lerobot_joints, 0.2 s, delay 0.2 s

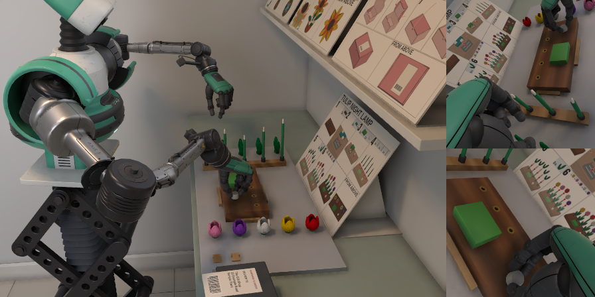R joints 63 44 -83 117 42 -55 44, 421 -13 70, -2 6 -100, 80 61 2, 13, tips 14 32 124, 24 58 126, 6 62 125, -10 43 56, -22 42 51. L joints 115 105 -113 125 105 -59 -27, 355 322 184, -6 -7 -100, -71 70 -1, 12, tips 15 -28 124, 15 -66 125, 6 -44 74, -10 -40 66, -22 -39 60. Torso joints 319. Base. Camera 456 -1187 723, -5 91 -40, 100 4 -2
{"right_j1.pos": 63.3, "right_j2.pos": 44.1, "right_j3.pos": -83.0, "right_j4.pos": 117.3, "right_j5.pos": 42.1, "right_j6.pos": -55.3, "right_j7.pos": 44.0, "right_grip.pos": 14, "right_thumb_x.pos": 14.5, "right_thumb_y.pos": 31.6, "right_thumb_z.pos": 124.5, "right_index_x.pos": 24.2, "right_index_y.pos": 58.4, "right_index_z.pos": 125.6, "right_middle_x.pos": 5.9, "right_middle_y.pos": 61.5, "right_middle_z.pos": 125.3, "right_ring_x.pos": -10.0, "right_ring_y.pos": 43.1, "right_ring_z.pos": 55.9, "right_little_x.pos": -21.8, "right_little_y.pos": 41.6, "right_little_z.pos": 51.2, "left_j1.pos": 114.9, "left_j2.pos": 104.7, "left_j3.pos": -113.5, "left_j4.pos": 124.8, "left_j5.pos": 105.1, "left_j6.pos": -59.2, "left_j7.pos": -27.2, "left_grip.pos": 13, "left_thumb_x.pos": 14.9, "left_thumb_y.pos": -27.6, "left_thumb_z.pos": 124.2, "left_index_x.pos": 15.1, "left_index_y.pos": -65.8, "left_index_z.pos": 125.2, "left_middle_x.pos": 6.4, "left_middle_y.pos": -43.6, "left_middle_z.pos": 74.4, "left_ring_x.pos": -9.9, "left_ring_y.pos": -40.0, "left_ring_z.pos": 66.1, "left_little_x.pos": -21.7, "left_little_y.pos": -39.4, "left_little_z.pos": 59.5, "t1.pos": 319.2, "forward.pos": 0.0, "left.pos": 0.0, "turn_left.pos": 0.0}

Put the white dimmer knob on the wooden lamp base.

{"right_j1.pos": 62.5, "right_j2.pos": 43.9, "right_j3.pos": -83.4, "right_j4.pos": 116.7, "right_j5.pos": 41.0, "right_j6.pos": -54.6, "right_j7.pos": 44.1, "right_grip.pos": 0, "right_thumb_x.pos": 16.9, "right_thumb_y.pos": 43.5, "right_thumb_z.pos": 121.4, "right_index_x.pos": 22.2, "right_index_y.pos": 51.8, "right_index_z.pos": 123.7, "right_middle_x.pos": 5.6, "right_middle_y.pos": 57.9, "right_middle_z.pos": 123.4, "right_ring_x.pos": -10.1, "right_ring_y.pos": 43.4, "right_ring_z.pos": 55.7, "right_little_x.pos": -21.2, "right_little_y.pos": 40.7, "right_little_z.pos": 51.9, "left_j1.pos": 114.9, "left_j2.pos": 104.7, "left_j3.pos": -113.4, "left_j4.pos": 124.9, "left_j5.pos": 105.1, "left_j6.pos": -59.2, "left_j7.pos": -27.2, "left_grip.pos": 13, "left_thumb_x.pos": 14.7, "left_thumb_y.pos": -26.8, "left_thumb_z.pos": 124.6, "left_index_x.pos": 14.6, "left_index_y.pos": -66.2, "left_index_z.pos": 125.3, "left_middle_x.pos": 6.3, "left_middle_y.pos": -43.5, "left_middle_z.pos": 74.8, "left_ring_x.pos": -9.8, "left_ring_y.pos": -40.7, "left_ring_z.pos": 65.9, "left_little_x.pos": -21.6, "left_little_y.pos": -39.4, "left_little_z.pos": 59.6, "t1.pos": 319.2, "forward.pos": 0.0, "left.pos": 0.0, "turn_left.pos": 0.0}
